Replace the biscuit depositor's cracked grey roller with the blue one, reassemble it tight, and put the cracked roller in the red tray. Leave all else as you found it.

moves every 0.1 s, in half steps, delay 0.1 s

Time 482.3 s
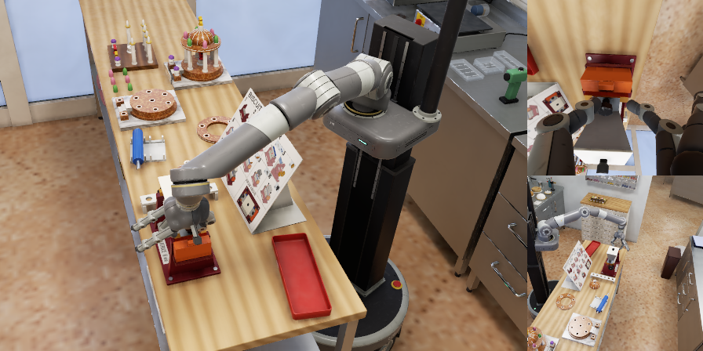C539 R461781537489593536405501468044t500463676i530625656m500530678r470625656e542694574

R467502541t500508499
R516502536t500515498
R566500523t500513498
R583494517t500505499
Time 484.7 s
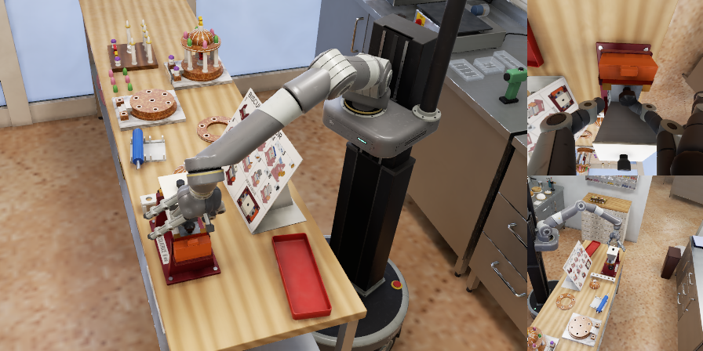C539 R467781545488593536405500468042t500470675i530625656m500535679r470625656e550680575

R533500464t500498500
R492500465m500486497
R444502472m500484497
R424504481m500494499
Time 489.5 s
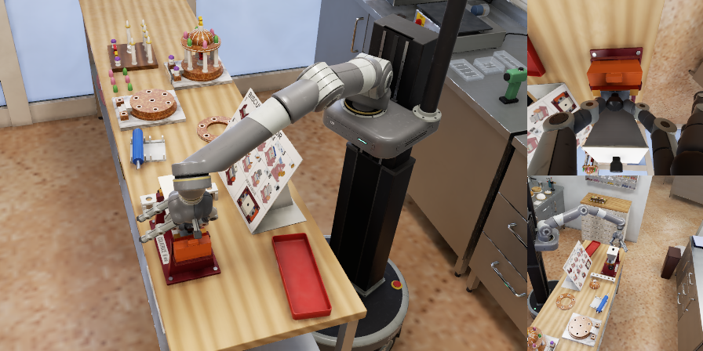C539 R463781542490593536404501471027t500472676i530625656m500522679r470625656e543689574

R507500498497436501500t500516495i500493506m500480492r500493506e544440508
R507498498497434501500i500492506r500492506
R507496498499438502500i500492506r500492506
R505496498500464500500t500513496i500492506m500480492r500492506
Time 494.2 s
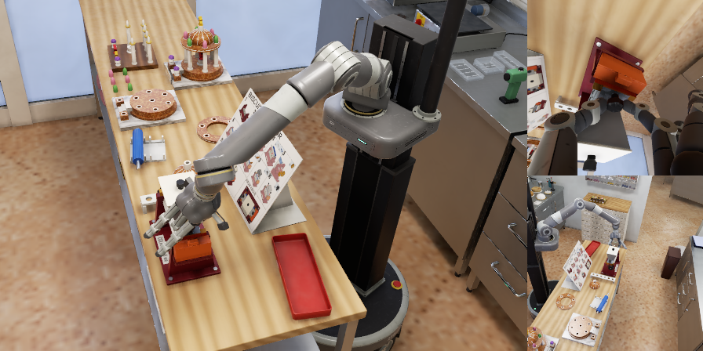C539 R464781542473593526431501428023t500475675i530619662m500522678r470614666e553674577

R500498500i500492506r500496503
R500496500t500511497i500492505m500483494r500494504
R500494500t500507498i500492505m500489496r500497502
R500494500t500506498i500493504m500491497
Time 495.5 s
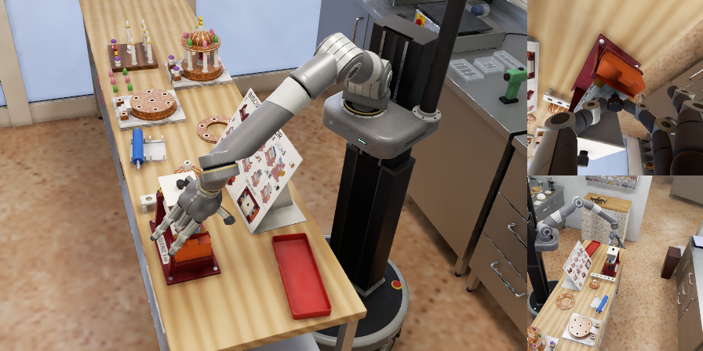C539 R464780542471593524438501422024t500475676i530595676m500522678r470601674e554671579

hold
hold
hold
R499482502
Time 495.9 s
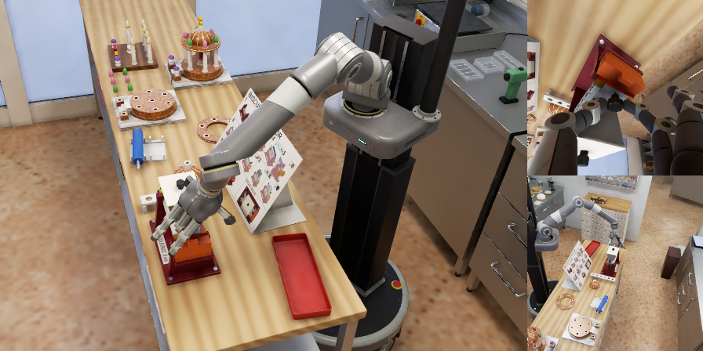C539 R464779541471593524438501422024t500475676i530595676m500522678r470601674e554671579

R503464499
R516460481500508500500
R532470461500518500500
R547486439500528500500t500507498m500488496
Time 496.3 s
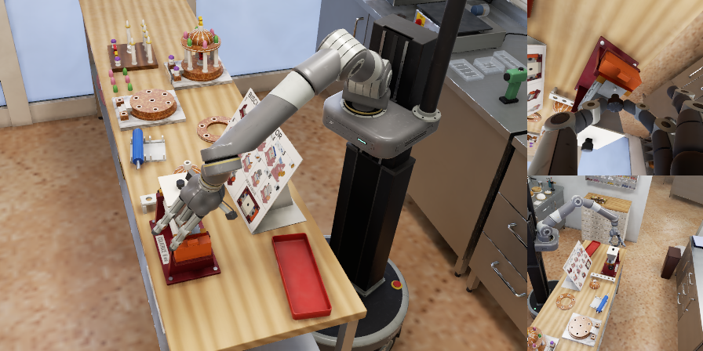C539 R467772539472593524435500424024t500475676i530595676m500522678r470601674e556669580

R557500430500534500500t500509497m500486495
R552520437500534500500t500510497m500484494
R540540451500530500500t500512496i500500501m500482493
R521570474500524500500t500513496m500480492
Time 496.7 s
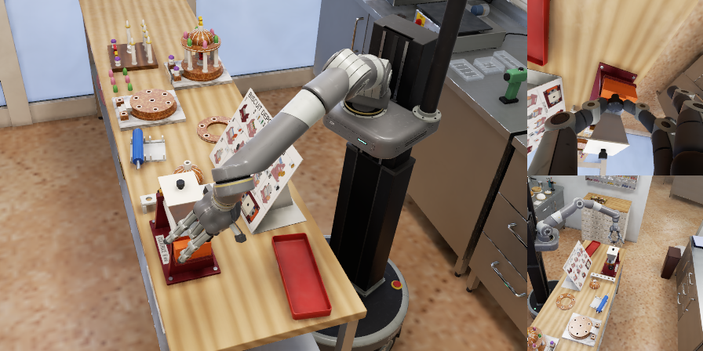C539 R478774525478593530418500443023t500475676i530595676m500522678r470601674e559678572

R506594490500520500500m500479492
R498606499500520500500
R497606501498520499500
R497604501498518499500
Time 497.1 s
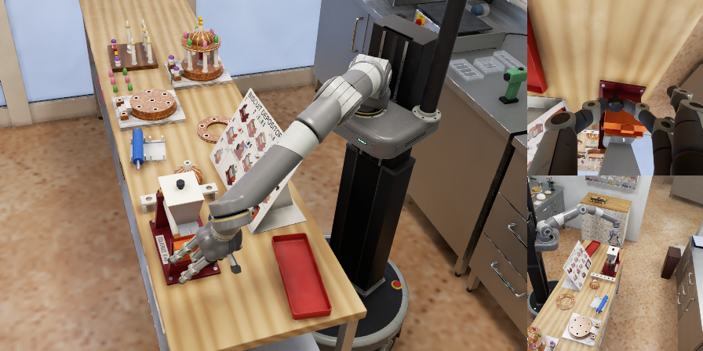C539 R480795522484592535409500458023t500476676i530595677m500522678r470601674e555694566

R500598500498516499500
R500584500498510499500
R498566499497506501500
R497544501
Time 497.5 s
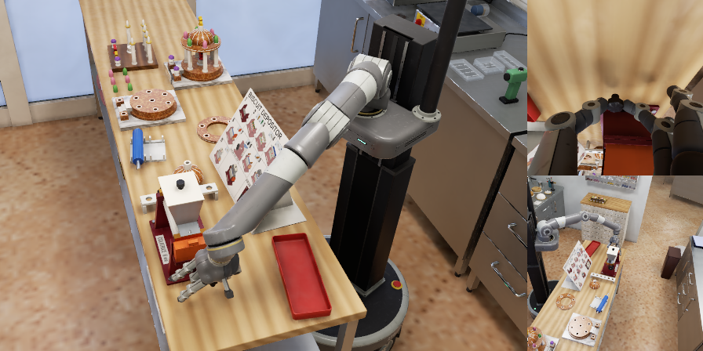C539 R480816522488593536405501467023t500476676i530595677m500522678r470601674e550711565

R499528502
R500516500t500511497i500499500m500482494
R500510500t500507498m500488496
Rt500505499m500490497
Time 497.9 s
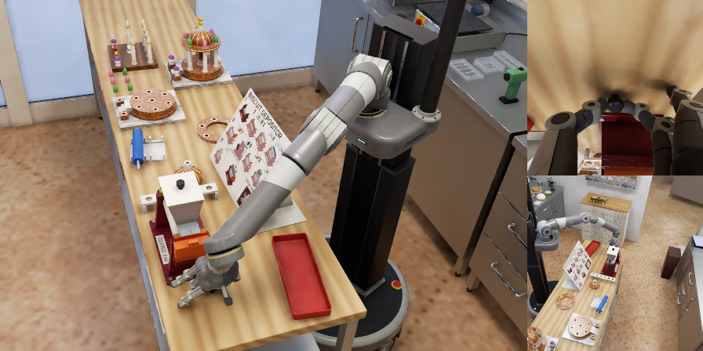C539 R480822523488593535405500468023t500476676i530594677m500522678r470601674e549716565

hold
Rt500507498m500488496
Rt500509497i500501500m500486495
Rt500505498i500500499m500492497r500505497
Rt500502499i500499500m500497499r500502499
Rt500499500i500499500m500501500r500501500
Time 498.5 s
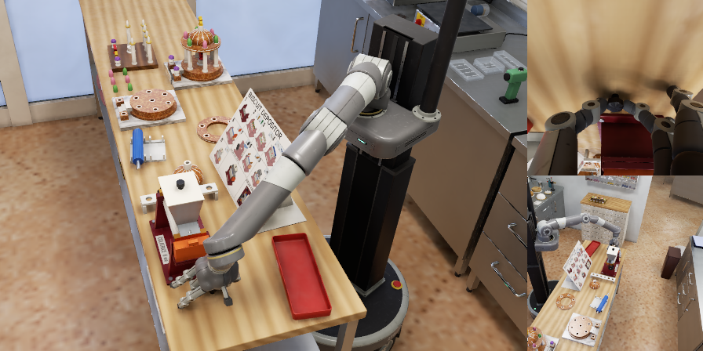C539 R480822522488593535405500468024t500475676i530594676m500522678r470601674e549716565

R500498500t500498500m500502500r500499500
Rt500496500m500503500
R500496500t500495500m500504500
R500492500t500493500i500513494m500506500r500512493
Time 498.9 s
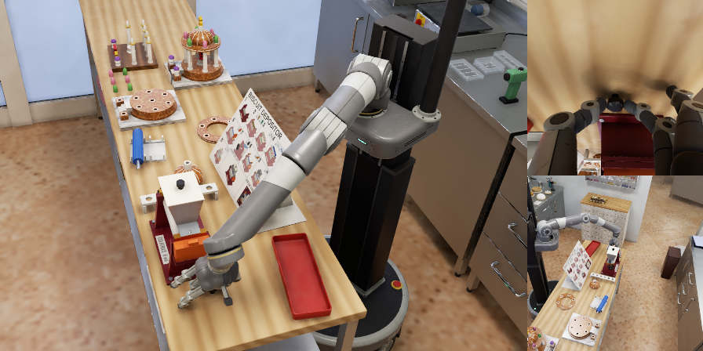C539 R480822522488593535405500468028t500473676i530594676m500525678r470601674e549716565

R500480500i500517491r500516489
R500468500i500520488m500504500r500517487
R499448502i500518488m500502500r500510492
R499430502498500499500i500514490r500508494
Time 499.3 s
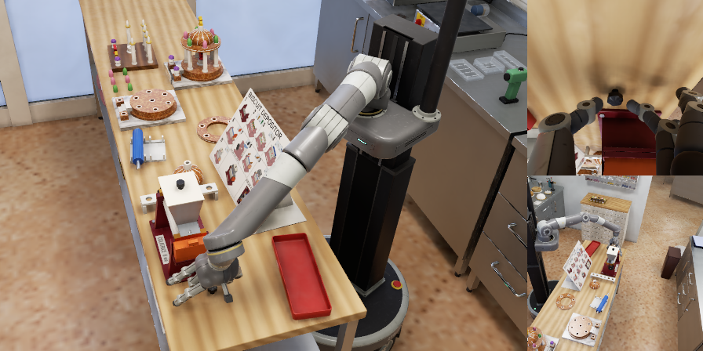C539 R480817522488593535405500468041t500467676i530609668m500531678r470612667e549713565

R500410500494500498500i500509493r500505496
R499398502493500497500r500505496e515424510
R499394502493500495500i500502498r500506495
R502394501491500495500i500501499r500505495
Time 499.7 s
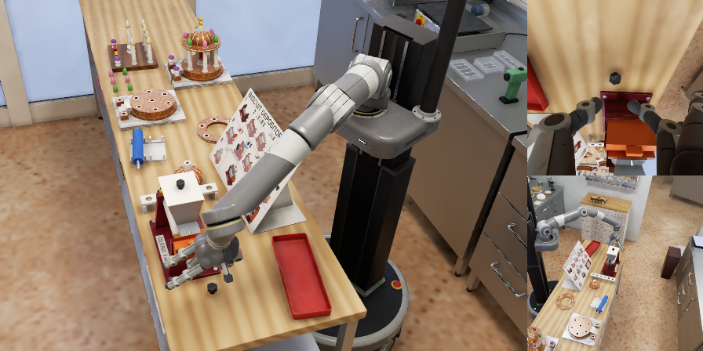C539 R480798522489594531405499468042t500466676i530624658m500532678r470619662e552697567

R499394502491500496500
R499394504493500497500r500503497
R499394504493500497500
R499398504491502495500
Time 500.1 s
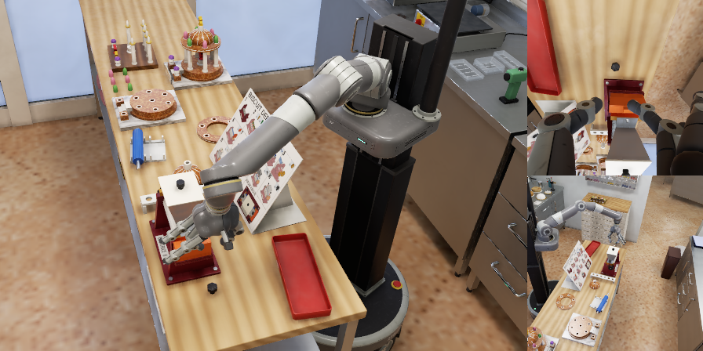C539 R480778523491596525405499467042t500466676i530624657m500532678r470620661e554681572

R491412518490502494500
R483430534487500495500r500505496
R473454558485500494500
R464474576483500494500r500502498
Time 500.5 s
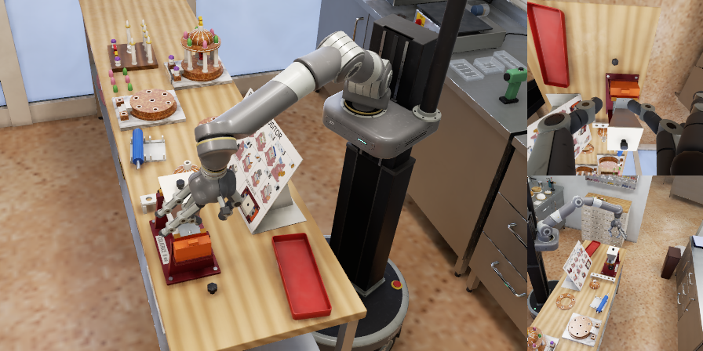C539 R479757525494598517405500468042t500466676i530624657m500532678r470622660e554668581

R455490588483500494500
R452496595481500493500
R454500598481500493500
R453500600481502493500
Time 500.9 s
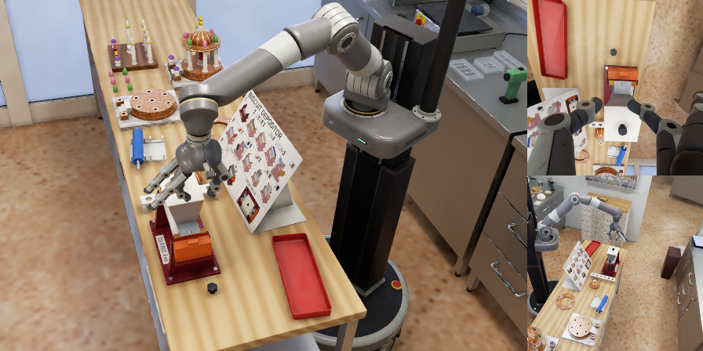C539 R470752542499600504405500467042t500466676i530624657m500532678r470625657e550656594

R453500600479502492500
R452498597479500494500
R452498597481500495500e466492555
R454502596481500493500e461500551
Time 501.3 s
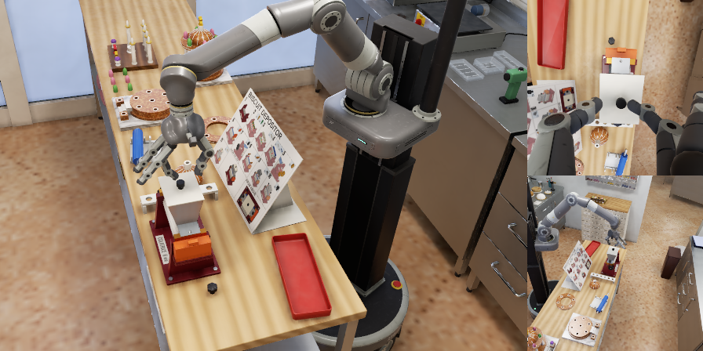C539 R458752566504599486405500468042t500466676i530624657m500532678r470624657e543651609

R456510590481500493500e457508550
R460522581481502493500
R475548555485502494500
R487574527489500496500
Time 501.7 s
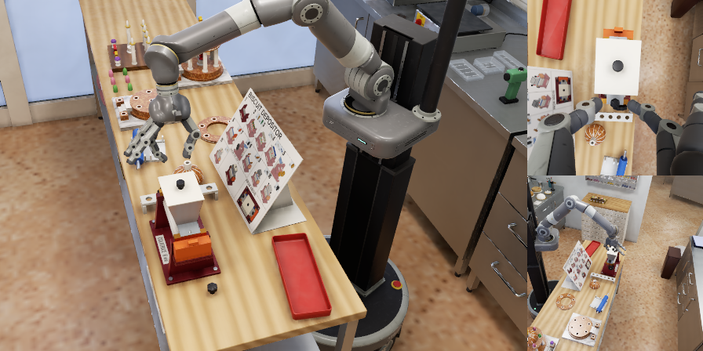C539 R449754586510596472405500468042t500466676i530624657m500532678r470624657e533653620

R496588509491500496500
R499584504492500499500
R499566504
R500550500
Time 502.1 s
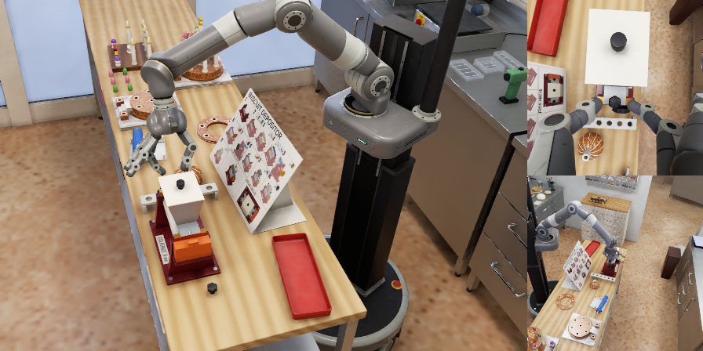C539 R447769590513593466406501467042t500466676i530624657m500532678r470624657e524660623

R501536498
R500524500
R502514501
R502510501
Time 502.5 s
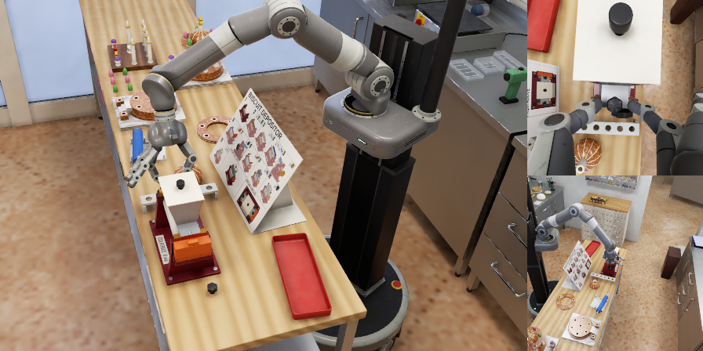C539 R447780590512593465406500467042t500466676i530624657m500532678r470624657e521663622

hold
hold
hold
hold
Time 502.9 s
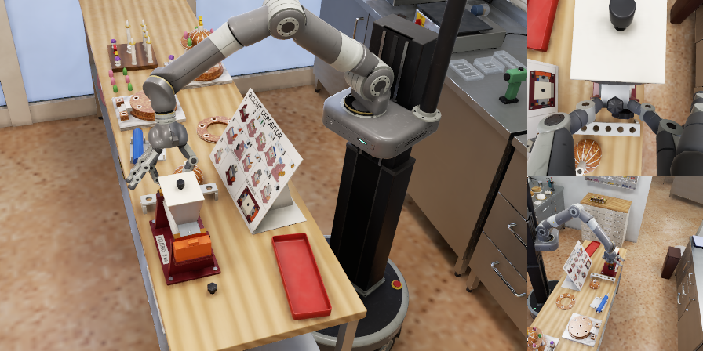C539 R447782590512593465405500467042t500466676i530624657m500532678r470624657e521664622

R504500478t500501500m500499500
R503500458
R475500465
R448500484
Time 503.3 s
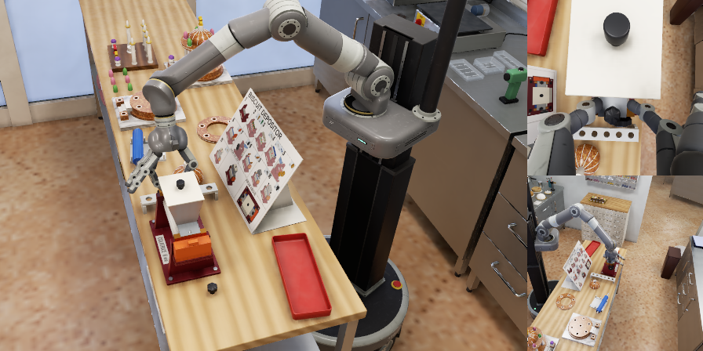C539 R447782584512593465405500467041t500467676i530624657m500531678r470624657e521664620

R470502516
R498502544t500504499
R482502553t500507499
R458500548t500509498
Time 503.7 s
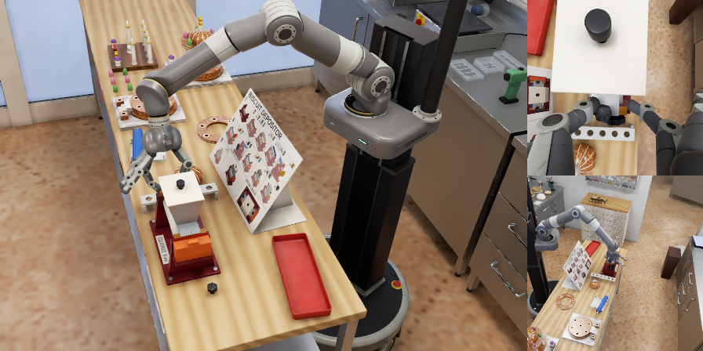C539 R443782587513593465405501468047t500460677i530624657m500531678r470624657e519668620

R487502540t500513497
R535502533499500502500t500518497
R573498522t500512498
R574494514t500501500e539452498
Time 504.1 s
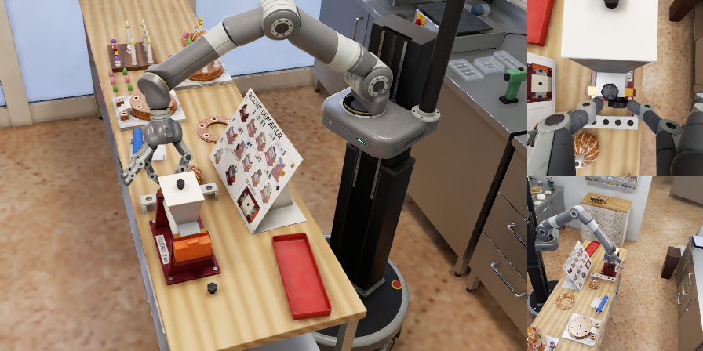C539 R445782595512593464405500468038t500469675i530624657m500531678r470624657e519666625

R532498484t500497501
R497504458
R515504450m500492499
R539502459t500498500m500492499
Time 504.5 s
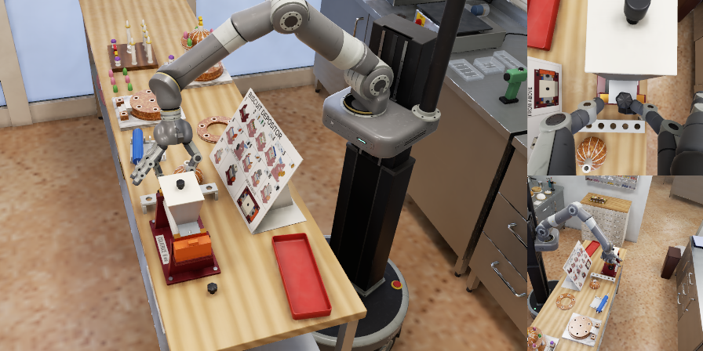C539 R450782592511593464405499469045t500469676i530624657m500537679r470624657e523660623

R510500468m500488498
R457500473m500486498
R425502477m500494499
R428502487m500501500
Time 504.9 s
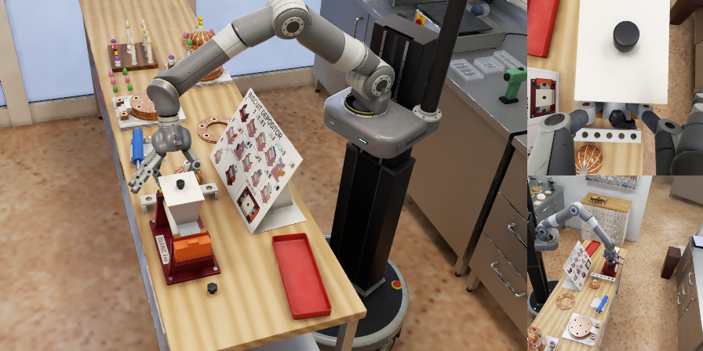C539 R450781585512593465405500468037t500467676i530624657m500528678r470624657e523662620

R471498514m500504500
R500498545m500504501
R482500553t500507499
R458498548t500509499
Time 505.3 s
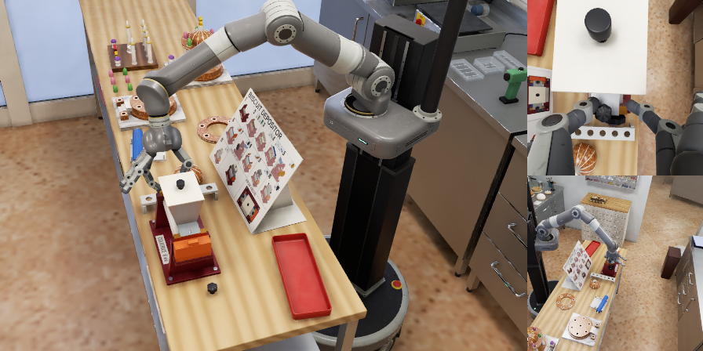C539 R443782585513593464405501468045t500461677i530624657m500529678r470624657e519667620

R485500539t500514498
R535502531t500519497
R574498520t500513498
R575494512t500501500
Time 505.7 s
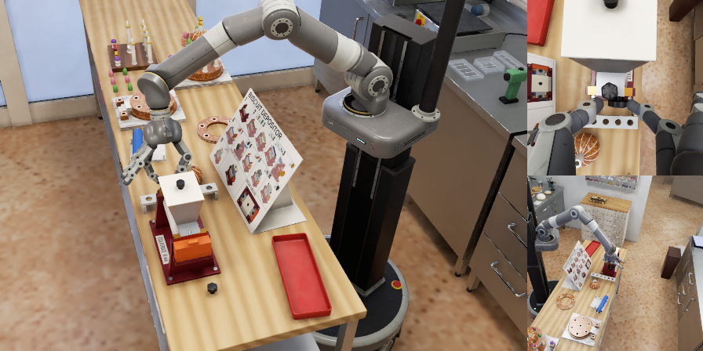C539 R445782595512593464405500468037t500470675i530624657m500531678r470624657e518665625

R532498484t500496501
R497504458
R515502450m500492498
R539502459t500498500m500491498e519490478
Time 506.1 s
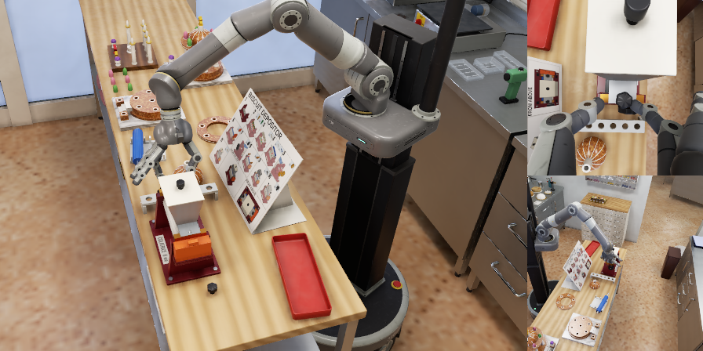C539 R450781592511593464405499469044t500469676i530624657m500536679r470624657e523660624

R510500468m500488498
R457500473m500486498
R425502477m500494499
R428502487m500501500
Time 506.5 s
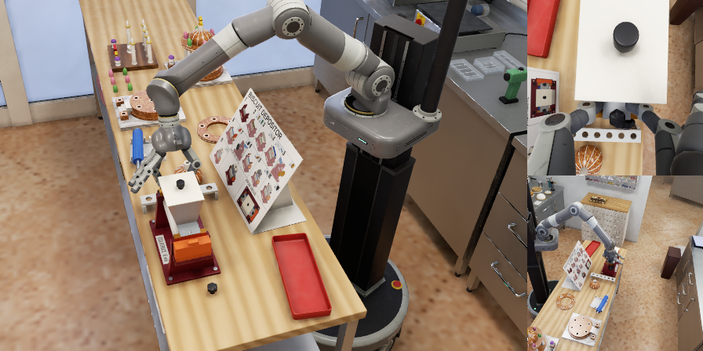C539 R448781584512593465405500468036t500467676i530624657m500527677r470624657e523662620

R471498514m500504501
R500498543
R482500553t500507499
R458500548t500508498
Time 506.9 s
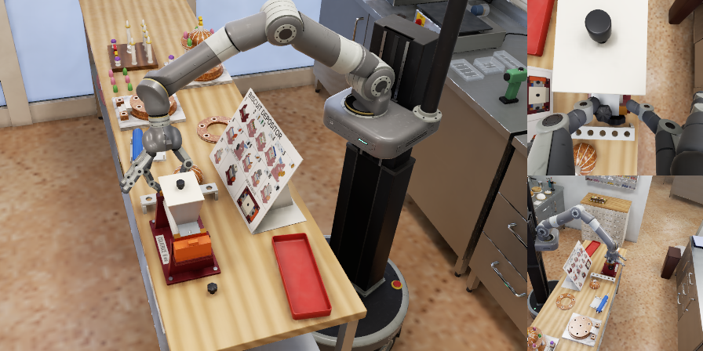C539 R443781587512593464405501468046t500460677i530624657m500530678r470624657e519667620

R483500538t500514498
R527502525t500519497
R545498500t500514497
R531496480t500503499
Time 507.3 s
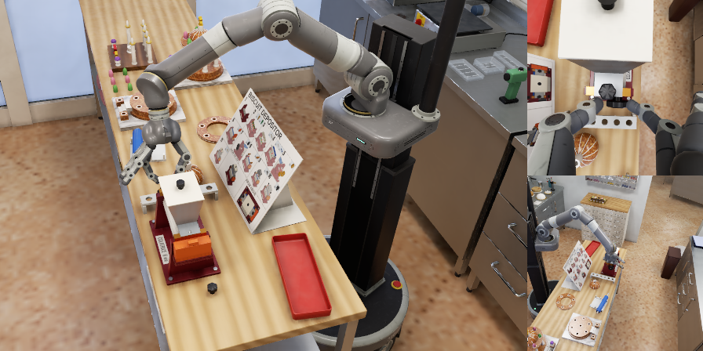C539 R443782594512593464405500468037t500470675i530624657m500530678r470624657e518666624

R512500475t500497501
R503502482t500495501
R503498493t500495501
hold
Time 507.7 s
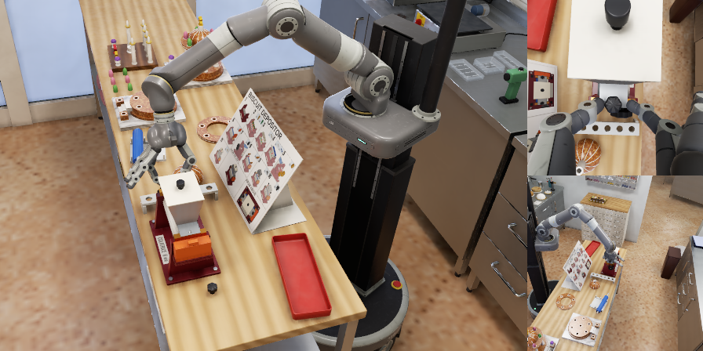C539 R446781590512593465405500468038t500469675i530624657m500530678r470624657e521664622

hold
Rt500499500
R501500496
R510500480
